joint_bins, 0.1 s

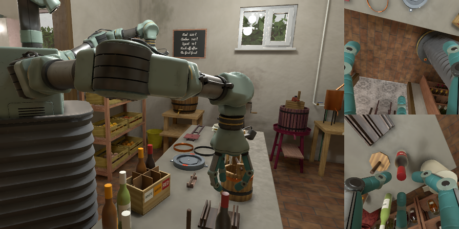R joints 104 67 -114 85 -113 95 -84, 483 -493 237, 0 0 -100, -31 -95 0, 40, tips 0 -28 147, 24 14 147, -24 14 146. L joints 122 39 -106 77 -111 125 -98, 540 284 474, 0 0 -100, 0 -100 0, 142, tips 0 82 147, 71 -41 147, -71 -41 147. Torso joints 411. Base. Camera 124 -932 536, 40 89 -22, 91 -41 2

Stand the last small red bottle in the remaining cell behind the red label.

125 128 128 128 128 125 130 69 128 129 128 127 127 128 128 127 128 128 128 128 128 128 128 128 255 128 128 128 128 128 128 128 128 128 128 128 128 128
